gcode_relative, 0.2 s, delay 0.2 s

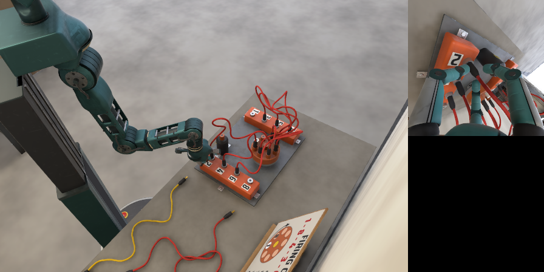R 422 -92 105, 52 26 -81, 72 38 58, 31, tips 0 -23 153, 21 12 153, -21 12 153. Base. Camera 149 -841 1180, 20 61 -77, 91 -40 -8

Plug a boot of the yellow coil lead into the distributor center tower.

G91 G1 X-10.2 Y-4.9 Z15.2 A-0.4 B-1.9 C0.0 S29.7
